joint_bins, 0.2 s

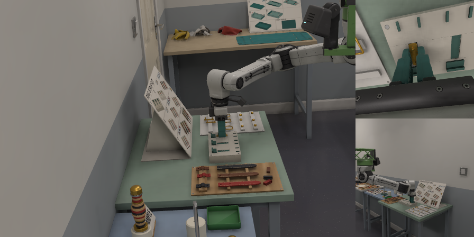R joints 46 76 -96 108 74 -89 51, 844 16 36, 0 0 -100, -22 98 0, 13. Torso joints 357. Base. Camera 489 1775 805, 27 -89 -36, -96 -26 -9

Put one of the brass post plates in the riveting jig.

128 128 128 128 128 128 128 77 128 128 128 128
